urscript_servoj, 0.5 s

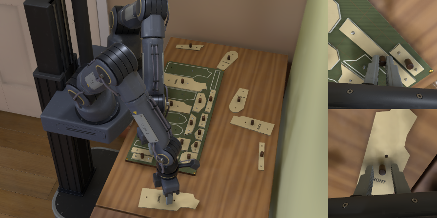R joints 22 33 -10 110 -25 29 -39, 387 -389 23, 1 0 -100, 50 -87 1, 30. L joints -58 69 2 86 -18 44 23, 294 -216 34, 0 0 -100, -77 -64 0, 11. Torso joints 528. Base. Camera 612 -1298 1294, -19 71 -68, 97 26 0
servoj([0.3827, 0.5843, -0.1748, 1.9159, -0.4365, 0.5007, -0.6764]) # right
rq_move(186) # right
servoj([-1.0058, 1.2070, 0.0306, 1.4950, -0.3057, 0.7655, 0.3998]) # left
rq_move(230) # left
set_torso([0.528])
set_base([0.000, 0.000, 0.0000])

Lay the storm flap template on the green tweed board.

servoj([0.3837, 0.5861, -0.1733, 1.9128, -0.4350, 0.5034, -0.6776]) # right
rq_move(255) # right
servoj([-1.0066, 1.2091, 0.0306, 1.4938, -0.3051, 0.7660, 0.4002]) # left
rq_move(186) # left
set_base([0.000, 0.000, -0.0003])
